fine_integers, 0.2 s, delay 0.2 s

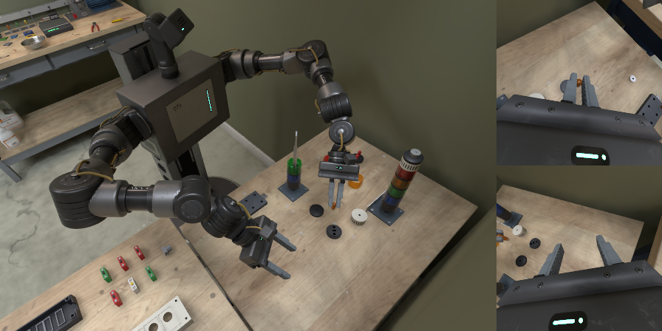R 722 -244 188, 68 28 -68, 38 -93 0, 62. L 720 4 147, 33 -65 -69, -89 -46 0, 11. Base. Camera 880 -498 862, -48 48 -73, 76 64 -8
72176,-24352,18788,-26945,-5295,-11703,6199,71992,433,14720,21866,-13228,9410,1071,0,0,0

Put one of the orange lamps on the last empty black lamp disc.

72173,-24351,18800,-26943,-5297,-11700,6199,73930,942,6600,21451,-13638,9333,0,10,0,5
